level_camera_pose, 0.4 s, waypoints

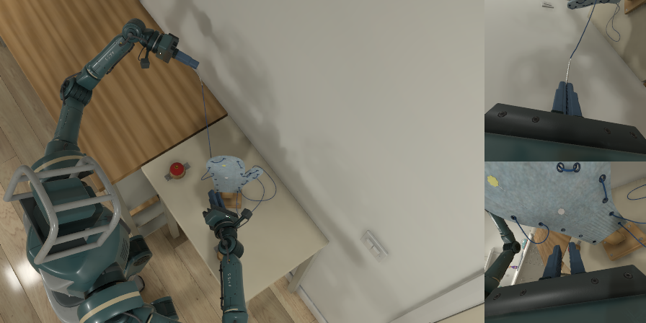R -41 1575 615, -26 30 92, 71 70 -3, 15. L -108 1365 972, 88 33 -34, -23 92 31, 1. Base. Camera 1754, 3 91 42, 100 -3 0
R490894404474530592571570497015 L473841493588533466477592531001 B500500500

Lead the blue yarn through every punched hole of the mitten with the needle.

L487853459573526437484596521000
